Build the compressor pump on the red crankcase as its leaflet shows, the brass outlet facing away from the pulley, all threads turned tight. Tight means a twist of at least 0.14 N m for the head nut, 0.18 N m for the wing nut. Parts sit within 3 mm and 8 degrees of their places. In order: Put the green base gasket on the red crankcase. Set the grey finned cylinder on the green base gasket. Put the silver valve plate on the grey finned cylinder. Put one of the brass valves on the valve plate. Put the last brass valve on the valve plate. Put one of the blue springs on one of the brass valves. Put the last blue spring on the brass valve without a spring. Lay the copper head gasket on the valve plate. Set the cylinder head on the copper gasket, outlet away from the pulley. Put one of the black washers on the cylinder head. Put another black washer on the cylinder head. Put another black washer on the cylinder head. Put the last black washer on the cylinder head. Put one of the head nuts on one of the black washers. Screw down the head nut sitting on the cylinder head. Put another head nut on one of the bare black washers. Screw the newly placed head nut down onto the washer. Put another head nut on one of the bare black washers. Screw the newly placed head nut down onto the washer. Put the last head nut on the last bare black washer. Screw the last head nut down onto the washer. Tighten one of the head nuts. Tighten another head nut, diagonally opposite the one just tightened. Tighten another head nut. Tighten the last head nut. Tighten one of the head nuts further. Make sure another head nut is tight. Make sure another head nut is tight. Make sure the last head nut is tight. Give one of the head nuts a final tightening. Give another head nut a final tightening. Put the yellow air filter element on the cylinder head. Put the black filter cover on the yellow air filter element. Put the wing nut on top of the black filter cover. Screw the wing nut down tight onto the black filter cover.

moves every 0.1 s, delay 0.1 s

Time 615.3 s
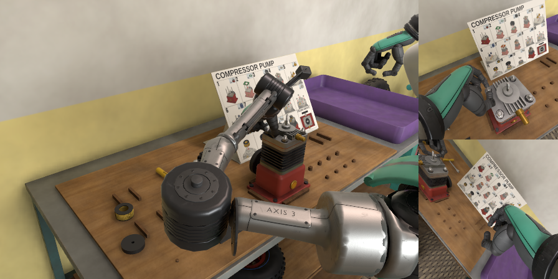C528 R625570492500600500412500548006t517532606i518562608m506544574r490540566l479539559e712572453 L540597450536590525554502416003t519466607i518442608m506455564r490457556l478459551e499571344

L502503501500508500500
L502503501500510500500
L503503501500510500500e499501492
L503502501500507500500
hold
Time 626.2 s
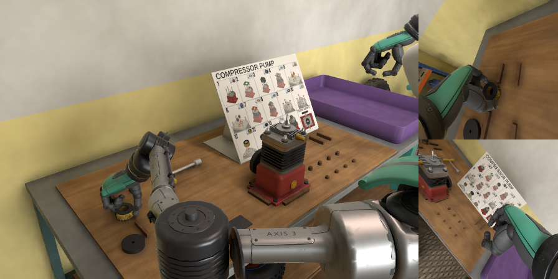C528 R625570492500600500412500548006t517532606i518562608m506544574r490540566l479539559e712572453 L448635419500600500598500480028t515484625i515426625m506456575r490460567l479461560e498578332

Lt501490499i501509499m500500497r500500497l500500497
Lt501486498i502514497l501500497
Lm500500497r500500497
Lt500485498i501514497m500500497r500500497l501499497
Lt501485498m500500497r500500497
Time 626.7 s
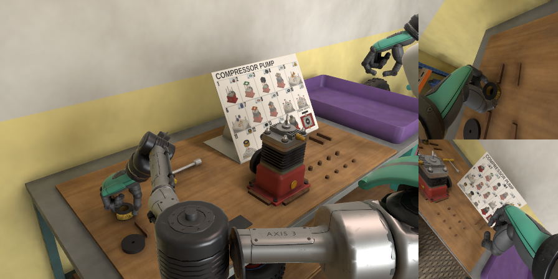C528 R625570492500600500412500548006t517532606i518562608m506544574r490540566l479539559e712572453 L448635419500600500598500480026t515482624i516427625m506456571r490460563l479461557e498578332

Lm500500497r500500497l500500498
Lm500500497r500500497l500500498
hold
Lm500500497r500499497l500499498
hold
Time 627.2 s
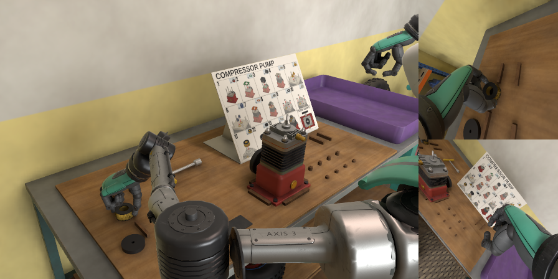C528 R625570492500600500412500548006t517532606i518562608m506544574r490540566l479539559e712572453 L448635419500600500598500480025t515482624i515427625m506456566r490460559l479460553e498578332

Lm500500497l500499498
L502499500m500499498r499499499
L502497500
L502495500
L502491499r500498499l500499500
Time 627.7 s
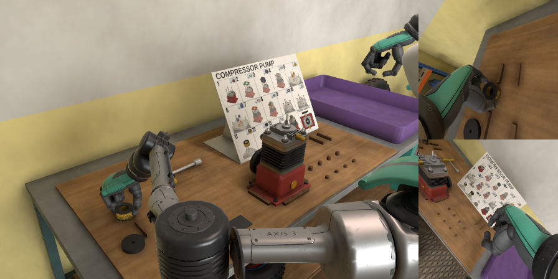C528 R625570492500600500412500548006t517532606i518562608m506544574r490540566l479539559e712572453 L448634420500600500598500480026t515482624i515427625m506455563r490459556l478459551e498578332

L502487499
L508481501
L521474503500502500500
L534468504500505500500e500489495
L544465505500506500500e501487493
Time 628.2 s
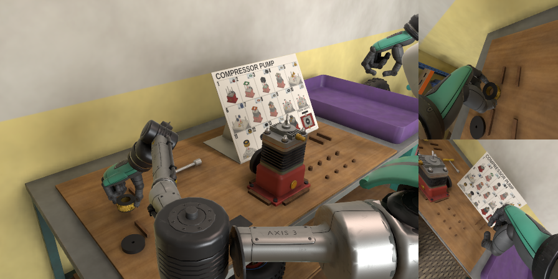C528 R625570492500600500412500548006t517532606i518562608m506544574r490540566l479539559e712572453 L453625420500600501598500479026t515482624i515427625m506455563r490457556l478458551e498575330

L549465506499507500500
L550465507499507500500
L550468507499507499500
L550467508500506499500
L551467508500506499500
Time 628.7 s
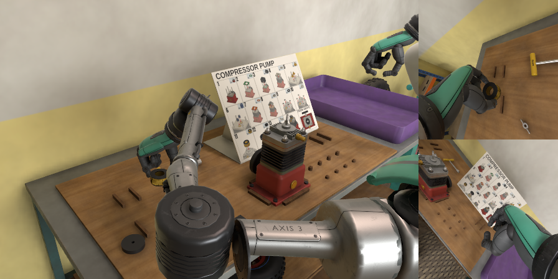C528 R625570492500600499412500548006t517532606i518562608m506544574r490540566l479539559e712572453 L476607423500600500595500467026t515482624i515427625m506455563r490457556l478458551e499570330

L552467509499507500500e501486511
L552468511499507500500e502483515
L552470513499506500500
L552471514500506499500
L552472514500506499500
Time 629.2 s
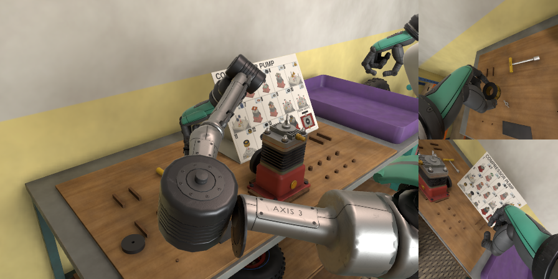C528 R625570492500600500412500548006t517532606i518562608m506544574r490540566l479539559e712572453 L501591428499600500591501458026t515482624i515427625m506455563r490457556l478458551e500561340

L552473515500505500500
L553473515500505500500e511477525
L553473516500505500500e515466519
L552473516500506500500e519462516
L552477519500505500500e523464519
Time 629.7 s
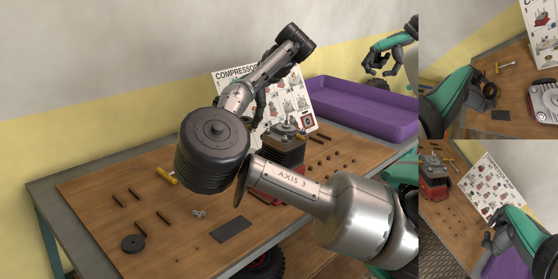C528 R625570492500600500412500548006t517532606i518562608m506544574r490540566l479539559e712572453 L527577436499600500586501449026t515482624i515427625m506455563r490457556l478458551e508547355

L551483524500503499500e525472526
L547491528500502499500e526479528
L541499528e524484524
L529506522e517491516
L516510512
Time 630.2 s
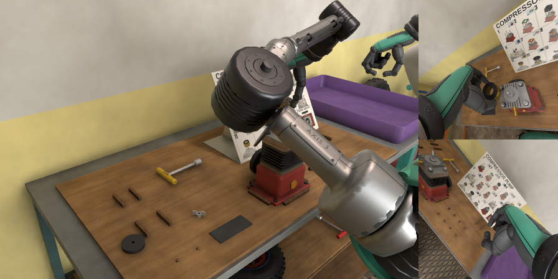C528 R625570492500600499412500548006t517532606i518562608m506544574r490540566l479539559e712572453 L550572448500600499584500446026t515482624i515427625m506455563r490457556l478458551e522535369

L505512503
L502506500t500485498
hold
hold
hold
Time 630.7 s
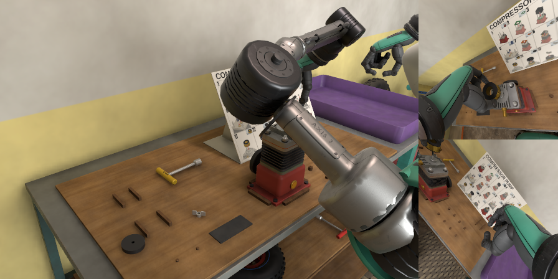C528 R625570492500600500412500548006t517532606i518562608m506544574r490540566l479539559e712572453 L552575450500600500584500446026t514482625i515427625m506455563r490457556l478458551e522535370

hold
L501501500
hold
hold
hold
L502505500
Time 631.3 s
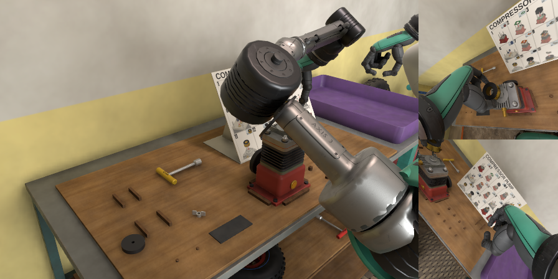C528 R625570492500600500412500548006t517532606i518562608m506544574r490540566l479539559e712572453 L552575450500600500584500445026t514482625i515427625m506455563r490457556l478458551e522536370

L502510500500501501500
L501516501
L501519501
L501519500
L502515500
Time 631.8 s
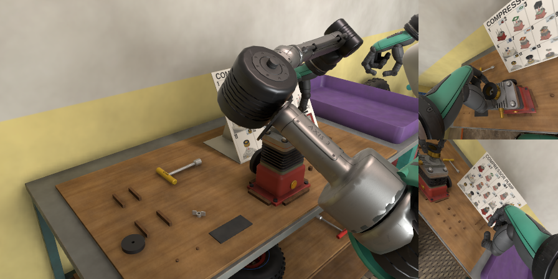C528 R625570492500600500412500548006t517532606i518562608m506544574r490540566l479539559e712572453 L552583450500600500583500445026t514482625i515427625m506455563r490457556l478458551e521538371

L502508500
hold
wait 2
Lt502485497
hold
hold
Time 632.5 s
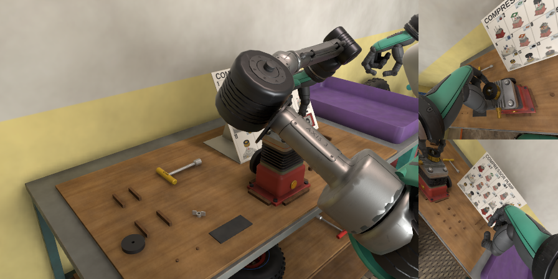C528 R625570492500600500412500548006t517532606i518562608m506544574r490540566l479539559e712572453 L552585450500600500583500445026t514482625i515427625m506455563r490457556l478458551e520539371

L502501500
L502503500
L502505500
L502506500
L502506500
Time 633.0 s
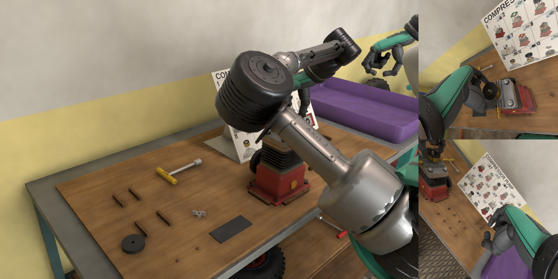C528 R625570492500600500412500548006t517532606i518562608m506544574r490540566l479539559e712572453 L552586450500600500583500445026t514482624i515427625m506455563r490457556l478458551e520540371

L502505500
L502504500
hold
hold
hold
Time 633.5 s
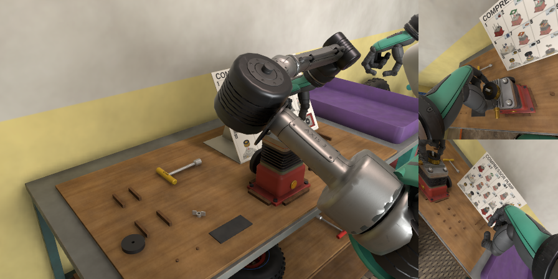C528 R625570492500600500412500548006t517532606i518562608m506544574r490540566l479539559e712572453 L552587450500600500583500445026t514482624i515427625m506455563r490457556l478458551e520540372

hold
hold
hold
L502501501
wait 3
Lt501493499i501507499
Lt501500500i500501500
Lt500501500i500499500
Lt500501500i500499500
Lt500502500i500498500
Lt500503500i500498500
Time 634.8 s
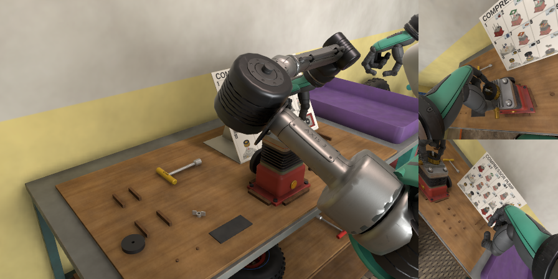C528 R625570492500600500412500548006t517532606i518562608m506544574r490540566l479539559e712572453 L552588450500600500583500445029t514484624i515425625m506455563r490457556l478458551e520540372

Lt500506500i500493500m500501504r500502504l501502502
Lt501505500m500501506l500501503
Lt501503500m500500506r500502507l501502505
Lm500500506l500501504
Lm500501505r500500504
